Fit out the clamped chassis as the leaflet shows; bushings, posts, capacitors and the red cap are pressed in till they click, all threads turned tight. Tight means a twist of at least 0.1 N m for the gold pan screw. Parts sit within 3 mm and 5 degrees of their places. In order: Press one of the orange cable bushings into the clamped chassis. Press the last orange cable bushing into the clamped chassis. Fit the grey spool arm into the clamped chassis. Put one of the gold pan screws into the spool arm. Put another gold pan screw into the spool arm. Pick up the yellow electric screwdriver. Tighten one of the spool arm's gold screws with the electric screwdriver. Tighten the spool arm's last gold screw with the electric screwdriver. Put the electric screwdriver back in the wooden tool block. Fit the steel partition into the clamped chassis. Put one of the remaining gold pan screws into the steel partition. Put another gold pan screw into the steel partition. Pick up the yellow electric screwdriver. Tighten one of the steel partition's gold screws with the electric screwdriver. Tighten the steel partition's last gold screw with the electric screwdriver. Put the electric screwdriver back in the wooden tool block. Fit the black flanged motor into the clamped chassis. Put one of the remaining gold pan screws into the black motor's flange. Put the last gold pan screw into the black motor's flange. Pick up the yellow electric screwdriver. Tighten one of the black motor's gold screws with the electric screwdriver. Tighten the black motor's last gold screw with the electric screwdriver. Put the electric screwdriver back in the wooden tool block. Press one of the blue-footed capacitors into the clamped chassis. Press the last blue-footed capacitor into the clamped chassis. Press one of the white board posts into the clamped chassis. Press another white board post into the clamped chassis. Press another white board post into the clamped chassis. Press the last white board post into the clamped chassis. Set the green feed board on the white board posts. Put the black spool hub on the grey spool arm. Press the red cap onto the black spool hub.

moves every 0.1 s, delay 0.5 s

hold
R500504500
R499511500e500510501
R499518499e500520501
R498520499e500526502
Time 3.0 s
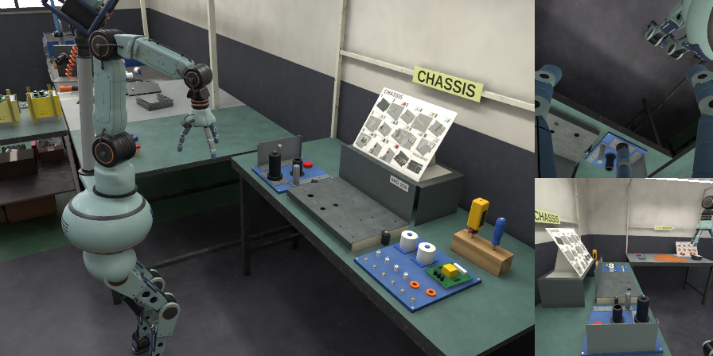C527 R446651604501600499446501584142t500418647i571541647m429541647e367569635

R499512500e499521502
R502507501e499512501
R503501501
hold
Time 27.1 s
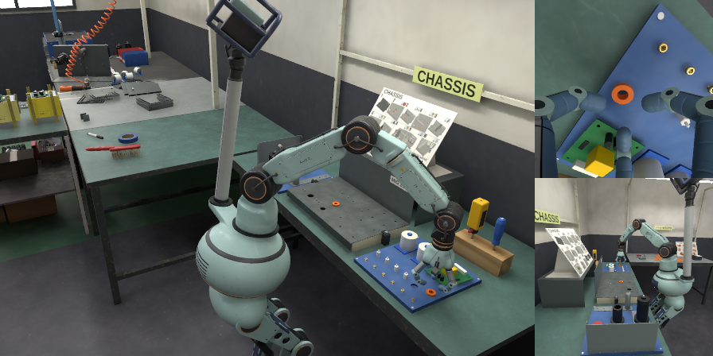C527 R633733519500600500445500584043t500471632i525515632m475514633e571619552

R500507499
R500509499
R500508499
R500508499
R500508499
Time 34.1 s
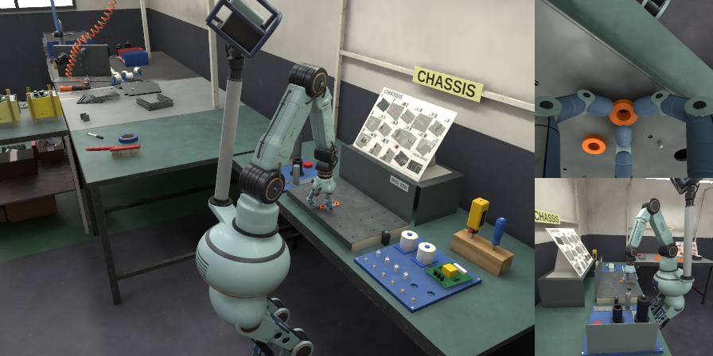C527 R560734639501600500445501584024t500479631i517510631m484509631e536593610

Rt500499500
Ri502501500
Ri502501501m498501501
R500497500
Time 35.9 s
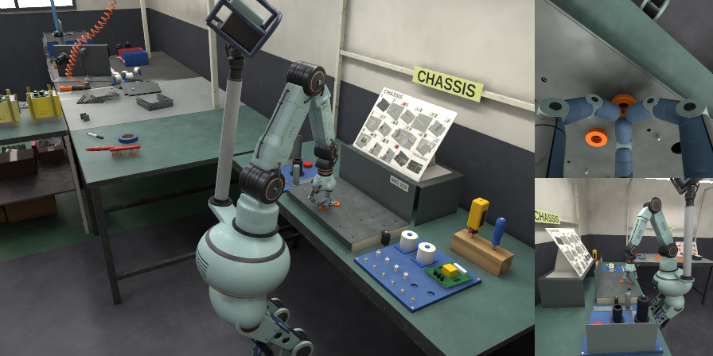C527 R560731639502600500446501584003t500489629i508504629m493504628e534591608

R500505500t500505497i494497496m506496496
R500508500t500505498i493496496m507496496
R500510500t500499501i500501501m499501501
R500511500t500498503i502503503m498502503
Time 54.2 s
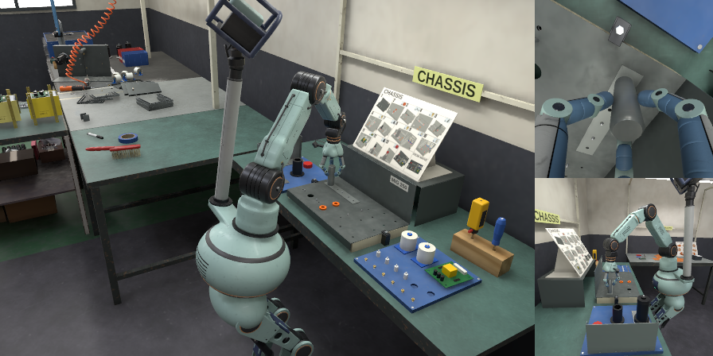C527 R575717691502600502590497544035t500475645i523515646m480512646e538604629

hold
R500496500
R500490500
R500484500
R500481500
R500479500
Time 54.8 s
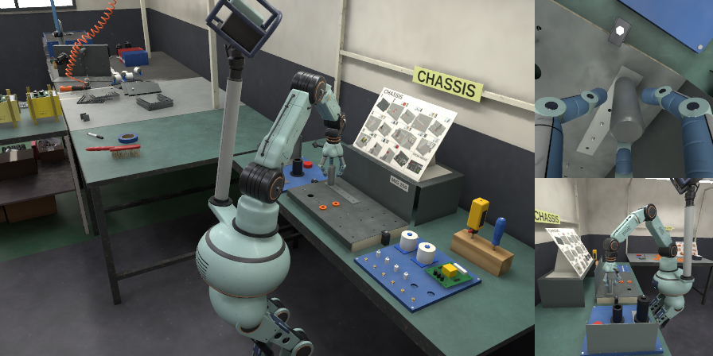C527 R575717691502600502590497544044t500470646i526515646m474515647e538604629

R500480500
R500484500
R500489499
R500495499
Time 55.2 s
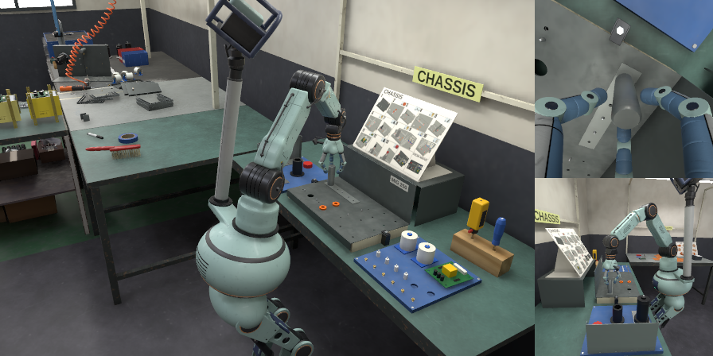C527 R575711691503600502590497544044t500470646i526515646m474515647e537602626

hold
R500500500
hold
Ri501500500
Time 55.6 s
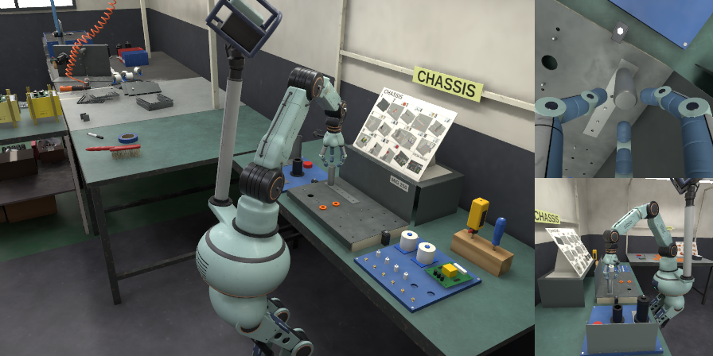C527 R575704691503600502590497544044t500470646i526515646m474515647e535599624

Rt500492503i507504503m494503502
Rt500476505i521512505m479512504
Rt500462503i535521502m465520502
Rt500458498i537522498m463522498
Rt500470495i527515495m474515495
hold
Rm495503498
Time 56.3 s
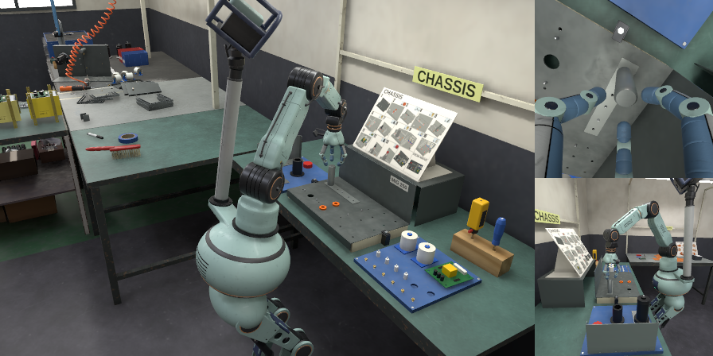C527 R575704691502600502590497544061t500461650i533519650m467519649e535599624

Ri502501499
hold
R500500499t500506500i495497500m506497500
R501501494t500514500i489494500m511494500
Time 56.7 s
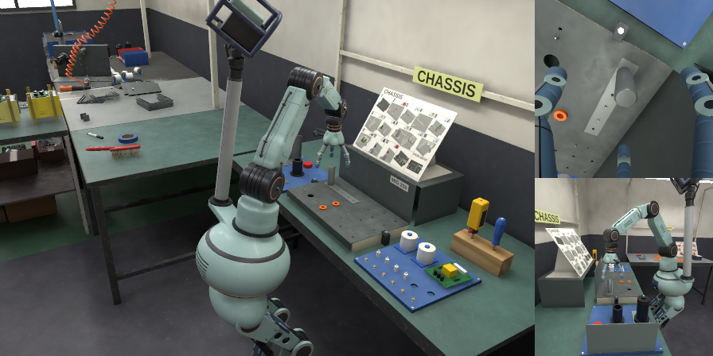C527 R575704691502600502590497544142t500419647i570540647m431540647e535599624

R503501487m510494500
R505500475500501500500t500509500i491495500m509494500
R507499464t500506500i490495500m510494500
R508500454500501501500t500505500i490495500m510494500
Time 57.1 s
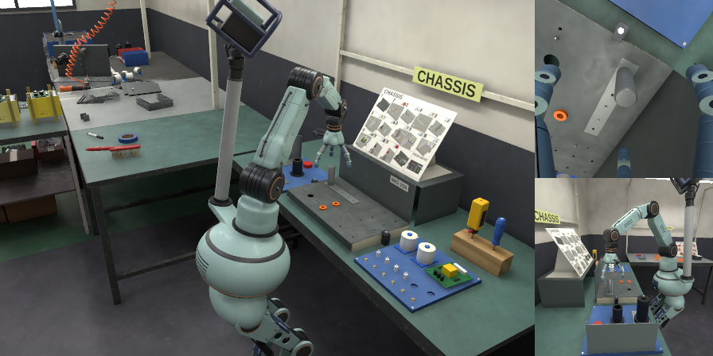C527 R575704691502600502590497544142t500419647i570540647m431540647e535599624

R509500450500501501500t500505500i490495500m510494500
R509502448t500506500i490494500m510494500
R509504449499501500500t500507500i490494500m510494500
R508507449t500508500i490494500m510494499
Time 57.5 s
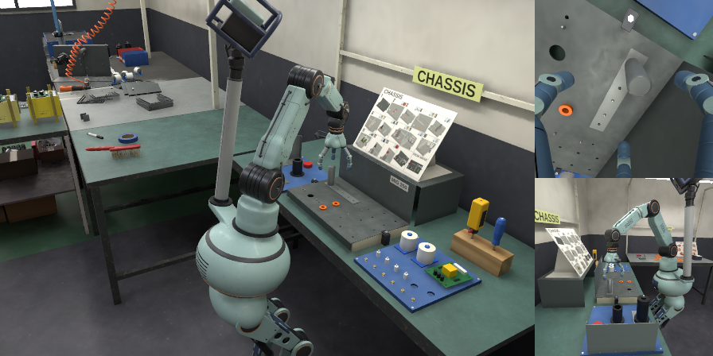C527 R578704678502600502590497543112t500434647i555532647m446531647e534595618

R508509450t500509500i490494495m510494494
R509509449t500509500i490494491m510494490
R508509450499501500500t500509500i489493487m511494488
R508510449t500511495i490494490m510494491
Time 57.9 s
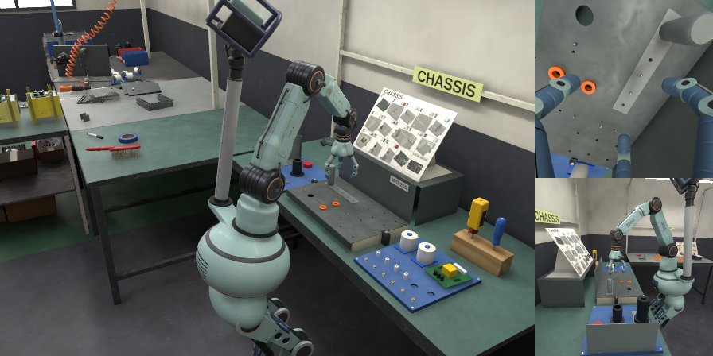C527 R581705658502600503591497542092t500441647i545526647m456525647e533590606

R508510449t500512491i491495494m509495495
R508510450t500512488i491495498m509495498
R508510449499501500500t500513490i490494499
R508509450i495497500
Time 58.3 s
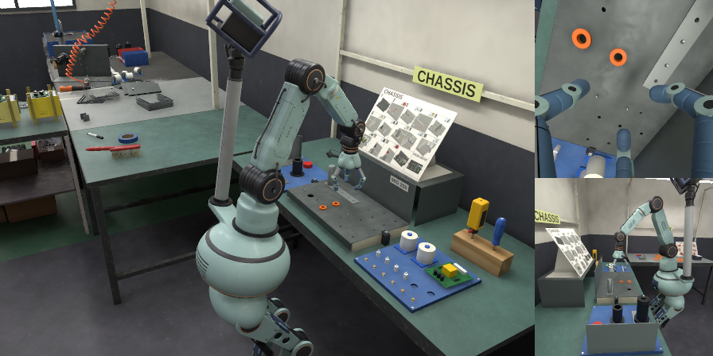C527 R585709636502600502591498541064t500452647i531518638m469517638e532587598

R508509450499501500500t500507498i495497500m504498500
R508509449t500505499i498499500m504498500
R508508450499501500500t500505500
R508508450t500505500
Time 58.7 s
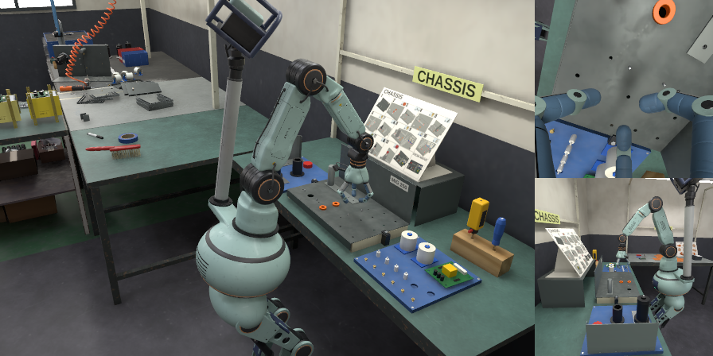C527 R589714611501600502592498540034t500470634i519511633m480511633e533586592

R509508449499502500500t500504499i497498498m502498498
R509509449t500509495i488493492m510494492
R509509450499501501500t500502499i497498498m503498498
R509510450t500507497i492495495m508495495
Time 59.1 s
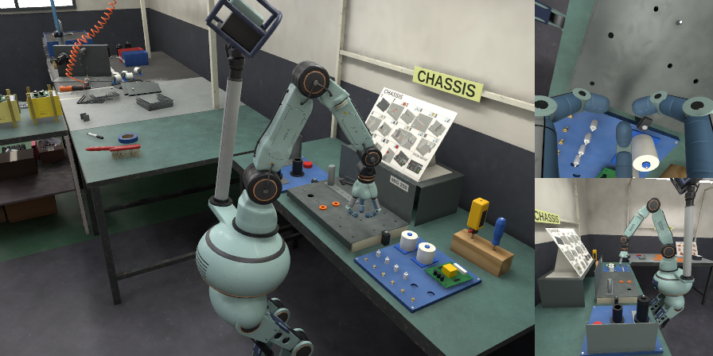C527 R592717591501600502592498539025t500476632i516509633m484509633e536587587

R509511450499501500500t500499503i507504505m494504505
R509514451i506504504
R508517454499501500500
R506521466
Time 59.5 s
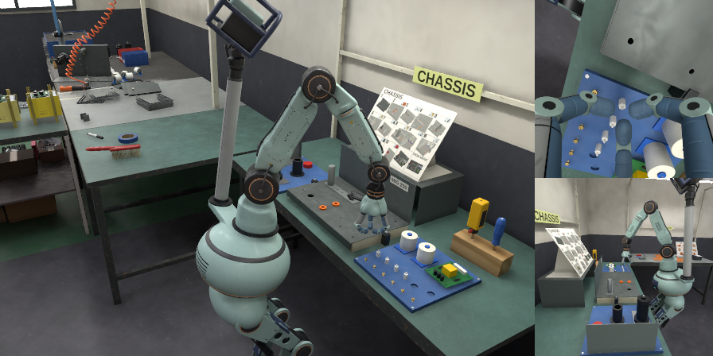C527 R596721569500600502593499537010t500483630i509505628m490505628e543589579

R504523478
R502520490
R500515497
R500508500
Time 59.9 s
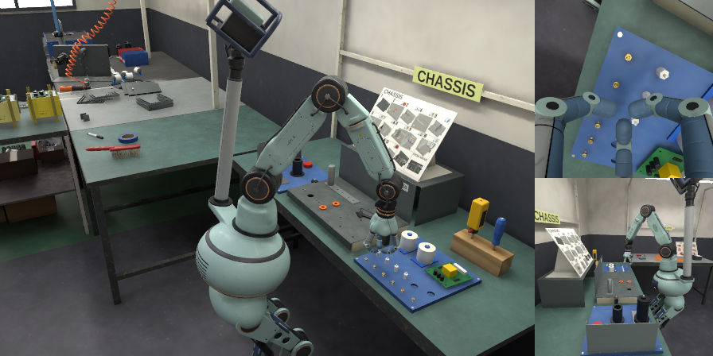C527 R599728546500600501593500536019t500483632i515509632m485509632e551595569

hold
hold
R500500500
R500501500
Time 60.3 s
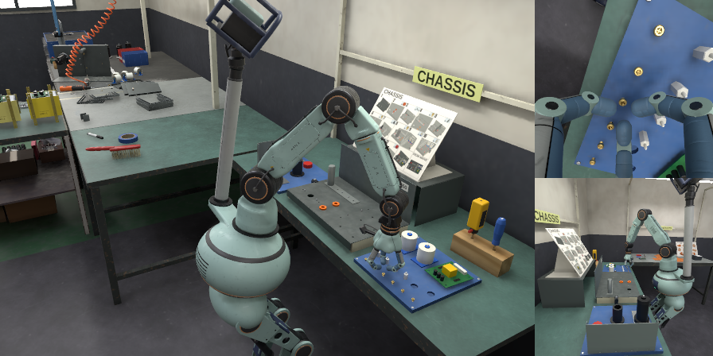C527 R600736542500600501593500536020t500482633i515509632m484509633e557600565

R501504499
R502508498
R502512498
R501513498
R501510499
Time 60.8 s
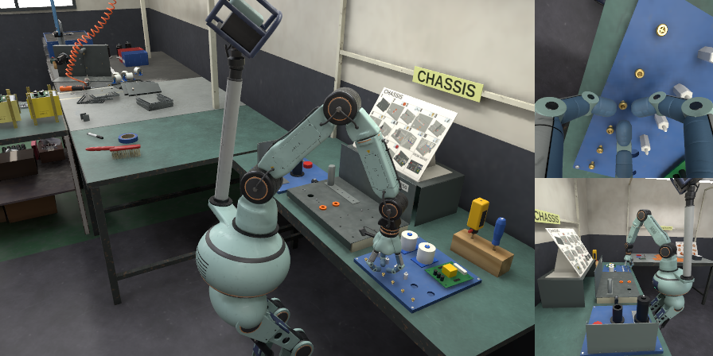C527 R600736542500600501593500536020t500482633i515509632m484509633e558601565

R501506500
R500503500
hold
Rt500505500i496498500m504498500
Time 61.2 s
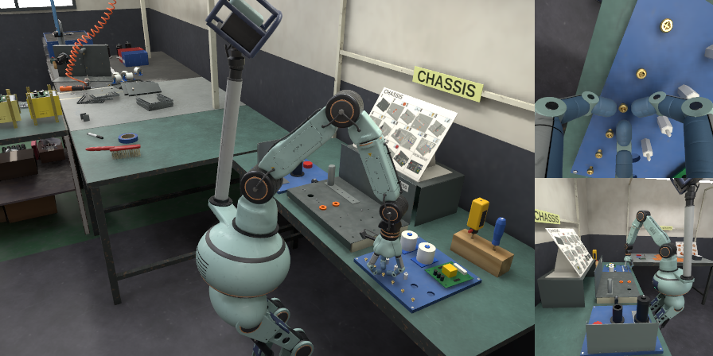C527 R601740541500600501593500536020t500482633i515509632m484509633e561604563

hold
Ri496498500
Rt500504501i496498501m503498501
Ri497498501m503498501
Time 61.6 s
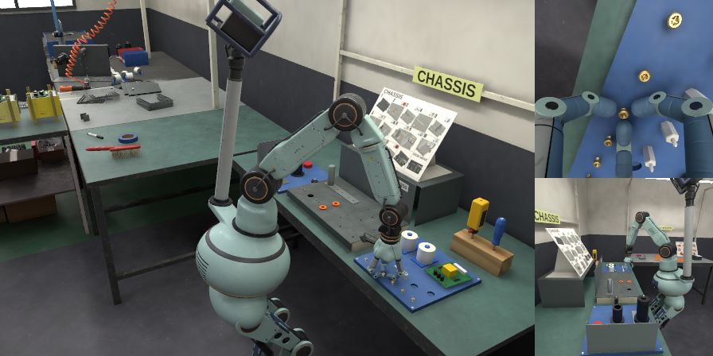C527 R601742541500600500593500536019t500483632i515509632m485509632e562605563

Rt500499501i501500501m503498501
Rt500500499i499499499m501499499
Rt500502498i496497497m503498497
hold
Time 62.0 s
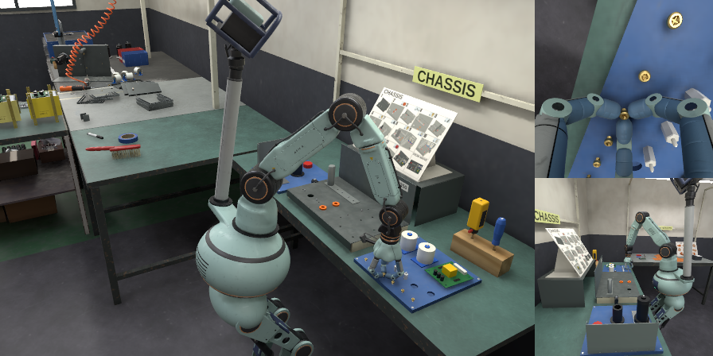C527 R601742541500600500593500536009t500489632i511507632m489507632e562605563

hold
hold
R499497500
R499492500
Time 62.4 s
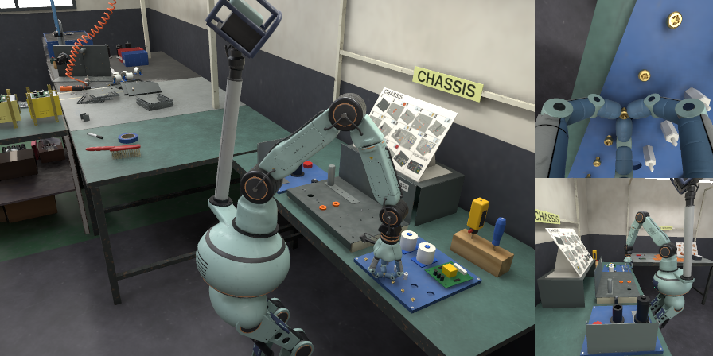C527 R601742541500600501593500536007t500489632i510506632m490506632e562605563

R500488501
R500486503
R499482512
R497479524
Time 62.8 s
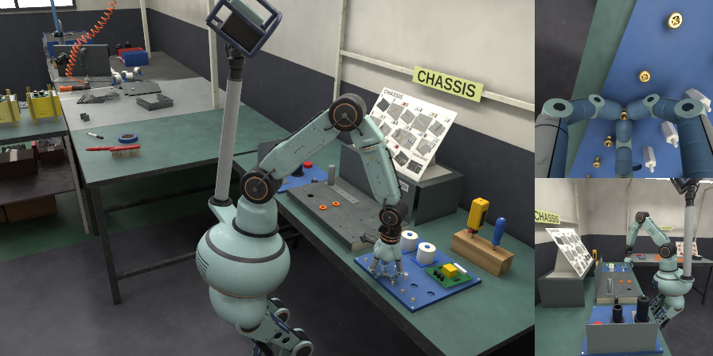C527 R601741541500600501593500536007t500489632i510506632m490506631e562604563

R495479538
R493483548
R493488553501500501500
R493491554
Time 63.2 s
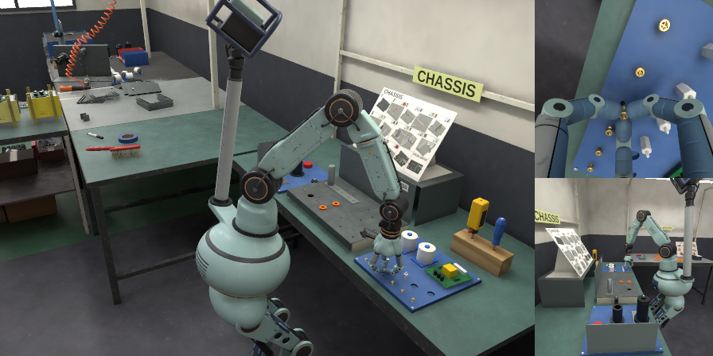C527 R601734544500600500593500536007t500489632i510506632m490506631e558600565

R493494554
R492495554502500501500
R493495555
R493495555
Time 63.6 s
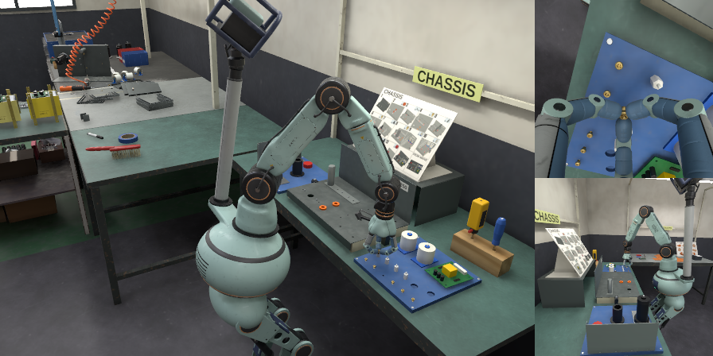C527 R598728562500600500593500536007t500489632i510506632m490506631e550594576

R492496554
R492495554502500501500
R493494555
R493494555
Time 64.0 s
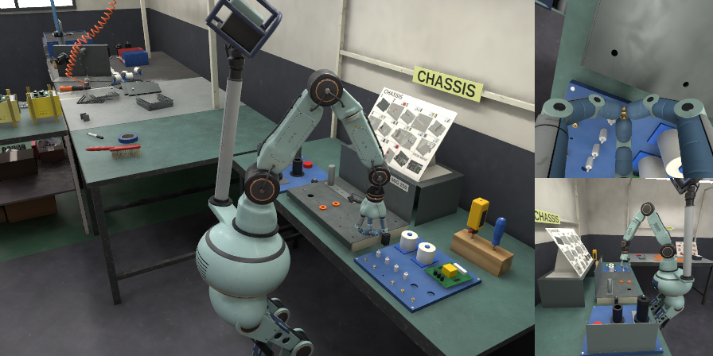C527 R595725586499600502593500536007t500489632i510506632m490506631e545591586

R493494555
R493494554
R494494554502500501500
R493493555
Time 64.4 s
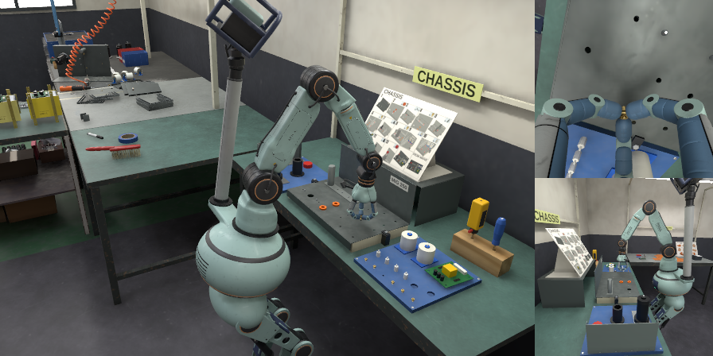C527 R591723610498600503593501536007t500489632i510506632m490506631e542591594

R493494555
R493495554502500500500
R493497554
R494499554
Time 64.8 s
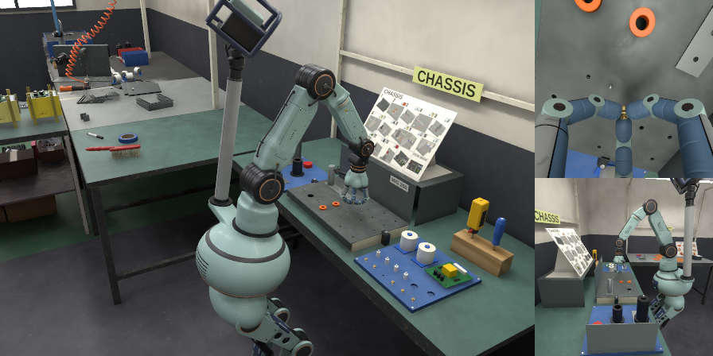C527 R588720634498600503593501536007t500489632i510506632m490506631e541592602

R494504552501499501500
R494510548
R495517533t500503498m502499499
R497522518
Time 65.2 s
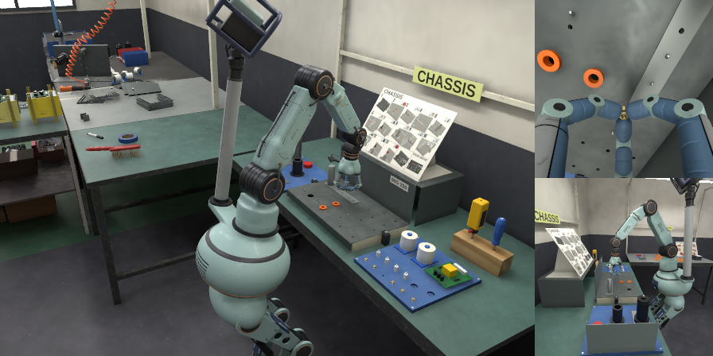C527 R584718661498600505593500536007t500489632i510506632m490506631e541595611

R499521507
R500516502
R500508500501500500500
R500503499
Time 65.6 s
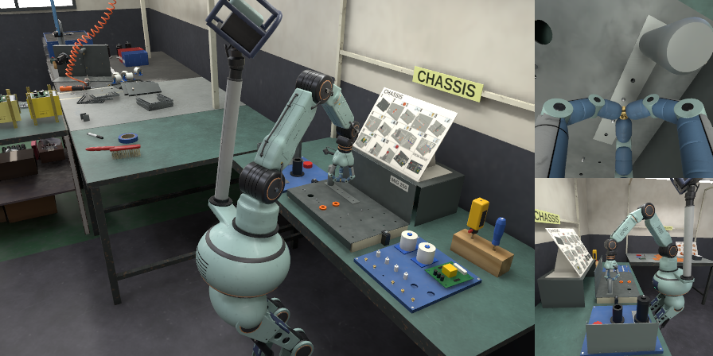C527 R582723678497600505593501536007t500489632i510506632m490506632e543603622

hold
hold
R499503501
R499506502
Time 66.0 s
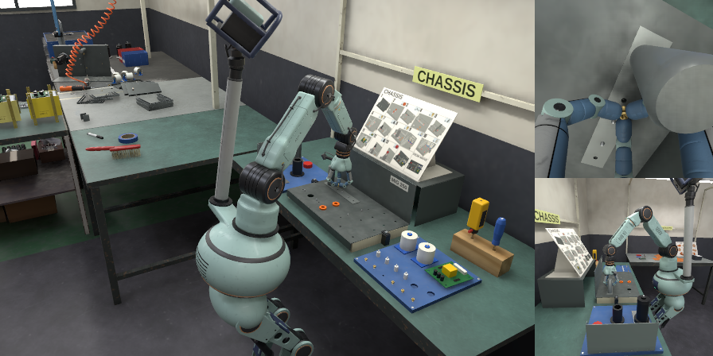C527 R582729679497600506593501536007t500489632i510506632m490506632e545607626

R500506501
R500506501
R500505500
R499504500
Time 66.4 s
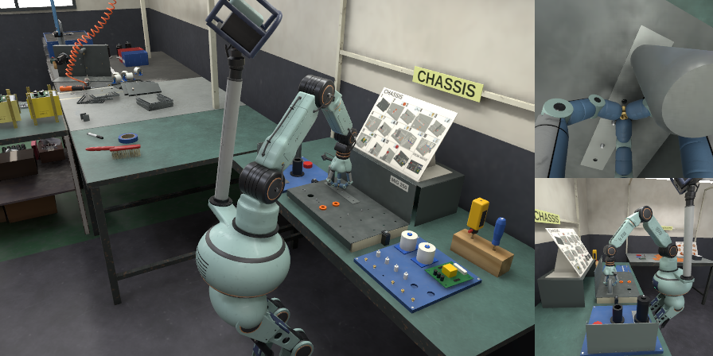C527 R582729679497600506593501536007t500489632i510506632m490506632e545607626

R499504500
R498503501
hold
R499500501t500502499i497498498m502498499
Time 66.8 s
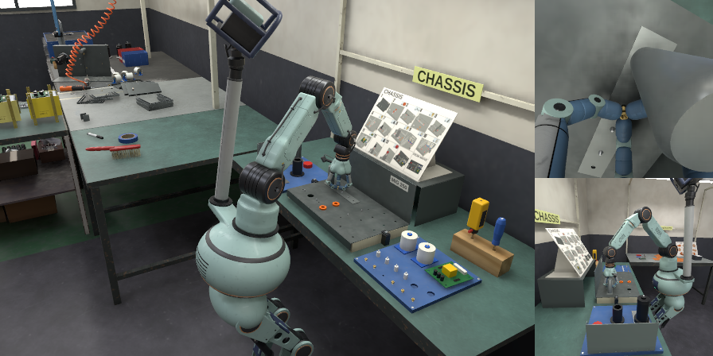C527 R582732680497600506593501536007t500489632i510506632m490506632e546608627

hold
R499500501i498498498m502499499
Rt500501500i499499500m501500500
Rt500499500i501501500m500501500
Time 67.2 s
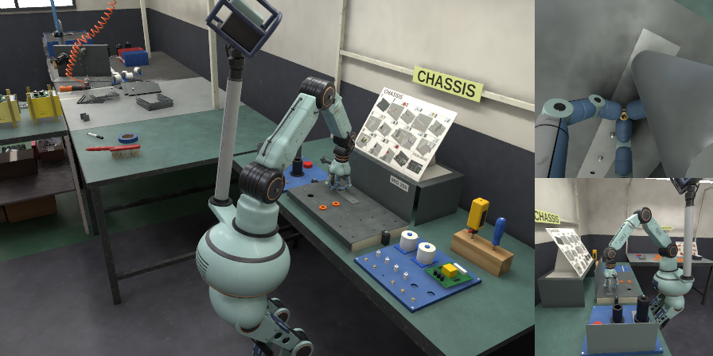C527 R581733680497600506593501536007t500489632i510506632m489506632e546609627

Rt500497500i503501500m499501500
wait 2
Rm500500499
R500497500
R500493499
R500491499
R500492499i500501500
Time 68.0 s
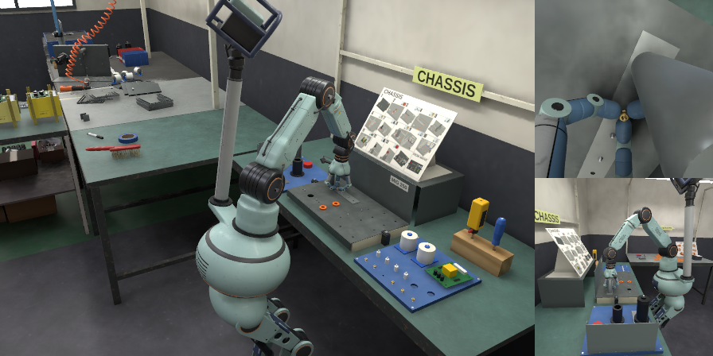C527 R581733680497600506593501536012t500486632i512507632m487507632e546609627

R501495500m500500501
Rt500499501
hold
hold
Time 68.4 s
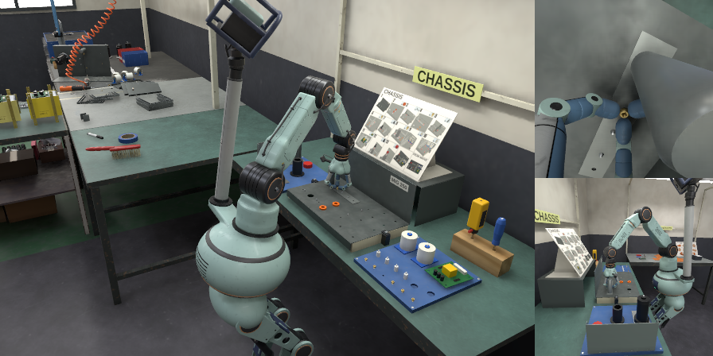C527 R581730680497600506593501536012t500486632i512507632m487507632e545607626

R500494500
R500487499t500497500i503502500m497502500
R501481495
R502478489t500497500
R505478474
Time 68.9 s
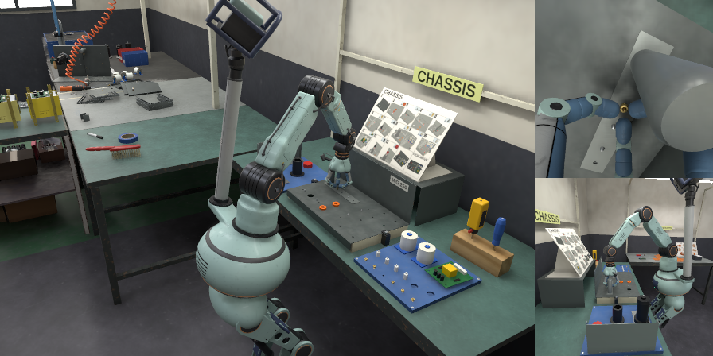C527 R581729680497600506593501536013t500485632i512507632m487507633e545607626

R507482460
R508489450499501499500
R508496447
R509500445
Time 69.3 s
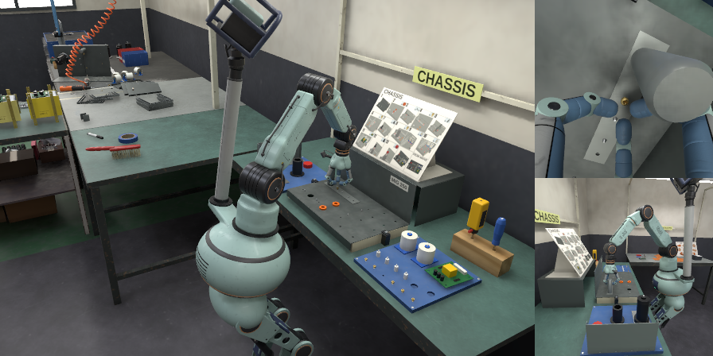C527 R582722678497600506593501536019t500483633i515509632m485509633e543603622

R509503446
R509504445498500500500
R508505446
R508506446
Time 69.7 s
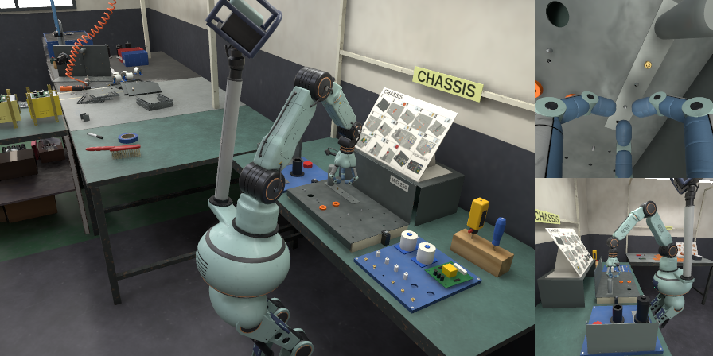C527 R585717657498600506593500536020t500482633i515509632m484509633e540595610

R509505446
R509505446498500499500
R509505446
R509505446
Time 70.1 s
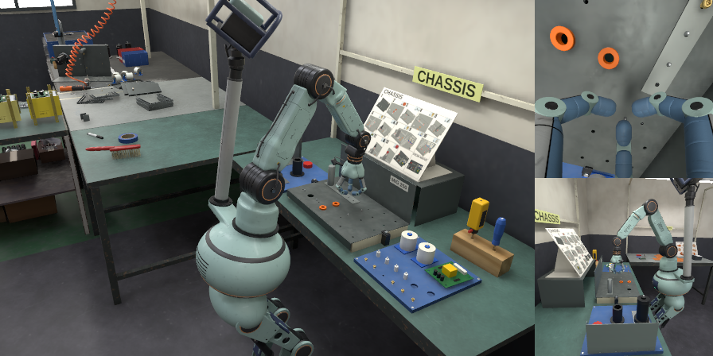C527 R588718636498600505593500536020t500482633i515509632m484509633e540591601

R509504446
R509503446
R509503445498500499500
R509503445
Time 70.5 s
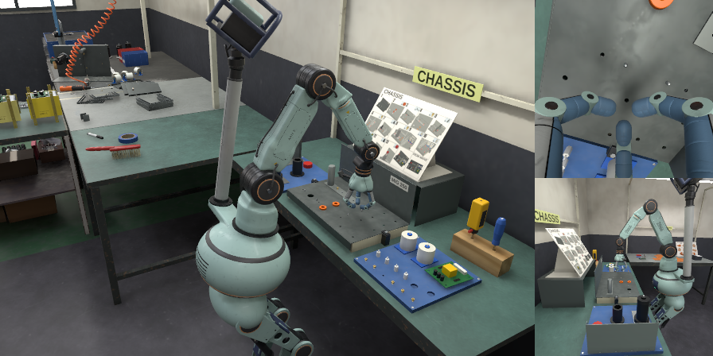C527 R592720613498600504593500536020t500482633i515509632m484509633e541590593

R509502446
R510502446
R510503445
R510504446498500499500
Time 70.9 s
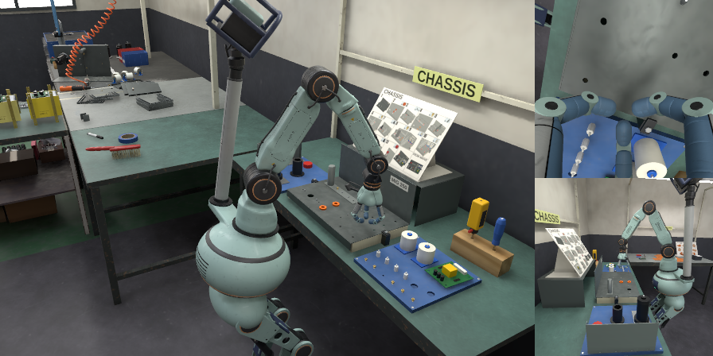C527 R596722586499600503593500536020t500482633i515509632m484509633e544590585

R510505446
R509508448
R509513449
R507519460
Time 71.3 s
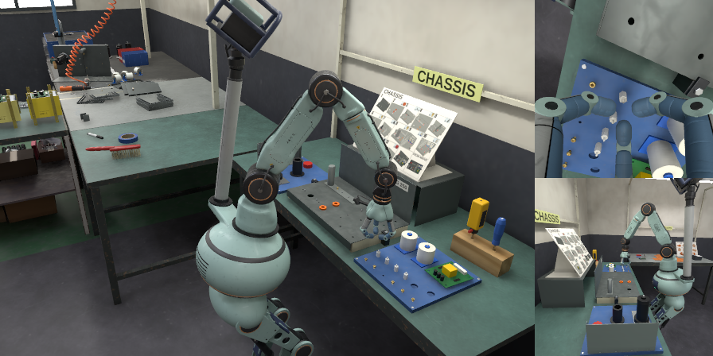C527 R600723565499600503593500536020t500482633i515509632m484509633e548593576

R505522474498500500500
R503520488
R501516497
R500509500
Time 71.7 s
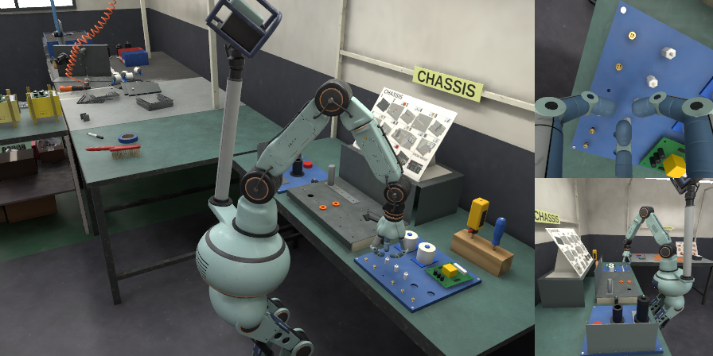C527 R604727538500600502593500536020t500482633i515509632m484509633e554598565

hold
hold
hold
R501504500
